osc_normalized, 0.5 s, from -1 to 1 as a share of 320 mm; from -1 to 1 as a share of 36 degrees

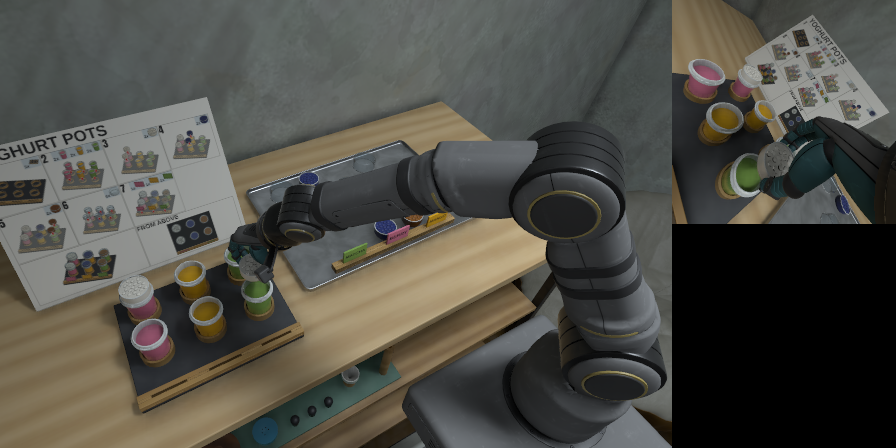R 464 316 133, 0 -1 -100, 90 43 0, 44, tips 13 11 105, 18 67 105, 3 67 105. Base. Camera 6 435 738, 58 -36 -73, -48 -88 5

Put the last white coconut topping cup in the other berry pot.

[-0.032, 0.430, 0.009, -0.003, -0.004, 0.390, 0.28, 0.000, 0.000, 0.000, 0.000, 0.000, 0.000, 0.000, 0.000, 0.000, 0.000, 0.000, 0.000]
